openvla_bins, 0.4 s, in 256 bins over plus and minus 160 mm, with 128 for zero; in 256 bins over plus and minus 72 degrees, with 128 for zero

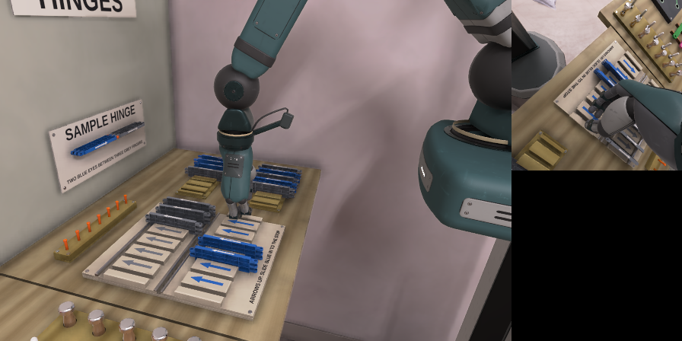R -20 63 687, 11 49 86, -23 86 -46, 14, tips 15 32 124, 23 61 125, 6 61 125. Base. Camera 414, 4 -91 -41

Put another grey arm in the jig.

147 101 189 128 128 128 38 128 128 128 128 128 128 128 128 128 128 128 128
